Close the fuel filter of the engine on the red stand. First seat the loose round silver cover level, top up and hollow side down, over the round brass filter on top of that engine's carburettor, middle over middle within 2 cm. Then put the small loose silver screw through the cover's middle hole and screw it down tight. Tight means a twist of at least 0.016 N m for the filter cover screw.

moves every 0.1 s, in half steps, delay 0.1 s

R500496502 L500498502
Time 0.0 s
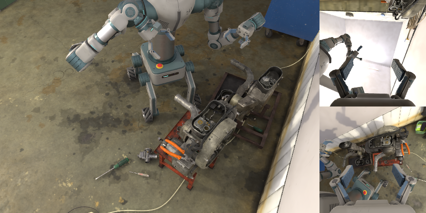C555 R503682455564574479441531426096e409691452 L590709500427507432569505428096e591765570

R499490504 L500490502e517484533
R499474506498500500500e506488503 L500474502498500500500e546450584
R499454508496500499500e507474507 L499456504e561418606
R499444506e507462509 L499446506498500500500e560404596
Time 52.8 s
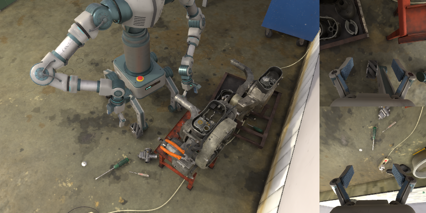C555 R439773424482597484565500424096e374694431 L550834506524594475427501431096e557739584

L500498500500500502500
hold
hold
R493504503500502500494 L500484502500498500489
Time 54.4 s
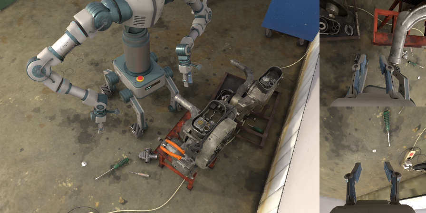C555 R409803431478597493531500405061e367692438 L540786497519592466442482420034e566731589

R449546514500520500500 L443440424484482510500e443552435
R462536510500516500500 L447450433487484508500e445540439
R472524508500510500500 L458458445489486506500e454530446
R485512506500506500500 L471470463491490505500
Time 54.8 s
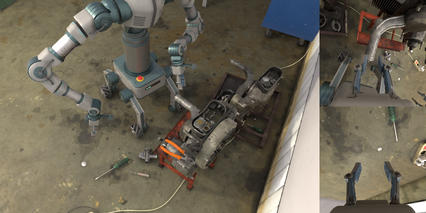C555 R400813433477597496517500402061e366695440 L528775482518589459455470416030e555742576

R491504503 L481480477495494503500
L492488489498498502500
R500496502498500500500 L498496498498500502500
L500498502
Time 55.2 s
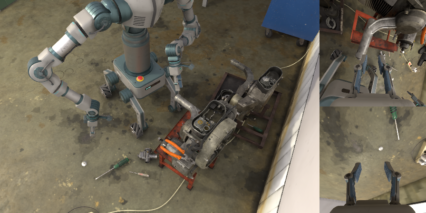C555 R398815433477597497516500401061e366696441 L525771477518589457459467415030e549745570

hold
hold
hold
B500496500
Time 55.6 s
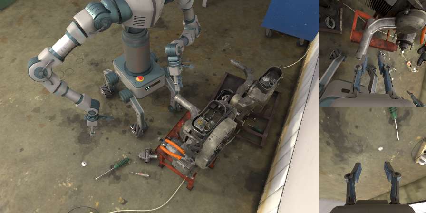C555 R398815433477597496515500401061e366696441 L525771477517588457459467415030e549745571

B499484500
B499469500
B498455500
B498447500
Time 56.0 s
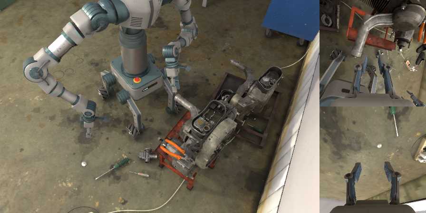C555 R391813429477597496516499401061e361696437 L518771473517588456459466416030e544745567

B498445501
B498451501
B498463500
R504490503 B499479499
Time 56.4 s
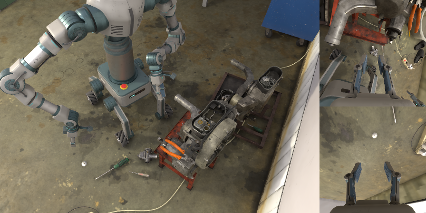C555 R371815416478597497516500401061e342696424 L498771459518589457459467415030e525745554

hold
hold
hold
hold
